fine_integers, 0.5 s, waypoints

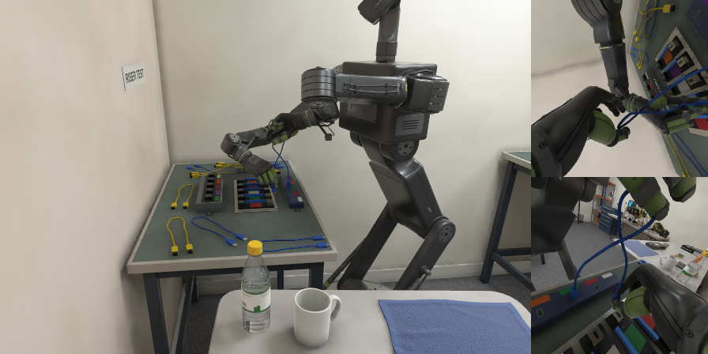R 370 -124 61, -42 14 -89, -27 92 27, 0, tips 15 35 124, 16 54 126, 6 45 63, -10 43 56, -22 42 51. L 367 -143 227, 86 14 -48, -19 98 -4, 28, tips 15 -25 124, 24 -68 125, 7 -68 125, -10 -40 66, -21 -39 60. Base. Camera 832 1007 553, -33 -87 -35, -93 36 -1
36957,-12351,6144,4506,-26807,-3033,0,1478,3539,12382,1618,5427,12589,608,4519,6326,-983,4293,5574,-2173,4191,5081,36740,-14271,22678,-2183,20630,738,2808,1505,-2517,12441,2400,-6807,12538,663,-6843,12528,-1016,-4030,6580,-2105,-3902,5969,0,0,0

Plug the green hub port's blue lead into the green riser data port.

37511,-12717,8878,297,-26902,-2101,2,1604,4603,12110,1852,4337,12143,606,4513,6304,-998,4234,5600,-2138,4191,5079,35301,-10488,25776,-1465,21009,1677,2799,1508,-2467,12424,2364,-6830,12565,660,-6836,12531,-1022,-4013,6571,-2064,-3911,5994,3,-11,-3
